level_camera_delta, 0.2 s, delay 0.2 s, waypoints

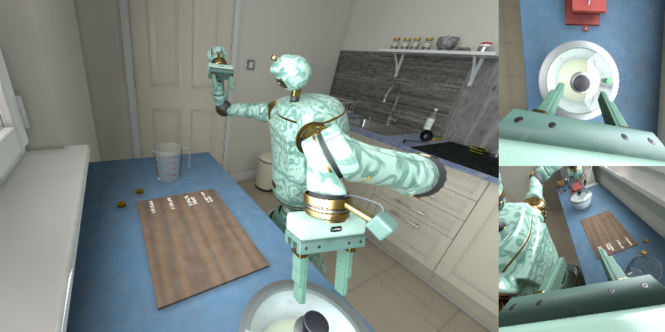R -95 119 1037, 27 57 -77, -94 -1 -34, 62. L 149 310 245, 8 95 -32, -96 -1 -27, 64. Base. Camera 526, 5 42 91, 99 -12 0

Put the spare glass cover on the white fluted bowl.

R500500501 L494459522500502500500 B500500500
